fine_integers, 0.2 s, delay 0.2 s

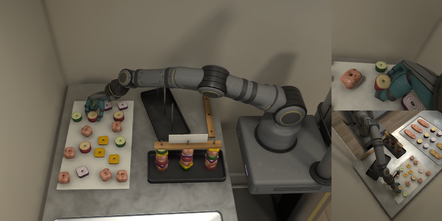R 717 -122 23, 27 42 -87, 84 -54 0, 24, tips 13 13 105, 13 63 105, 5 37 62. Base. Camera 486 774 1055, -3 -66 -75, -100 3 1
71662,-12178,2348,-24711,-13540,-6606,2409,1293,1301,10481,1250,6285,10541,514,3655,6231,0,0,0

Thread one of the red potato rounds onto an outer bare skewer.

69293,-11671,6862,-24340,-14029,-6502,738,1386,2822,10168,1398,4715,10236,516,3659,5852,14,-10,2
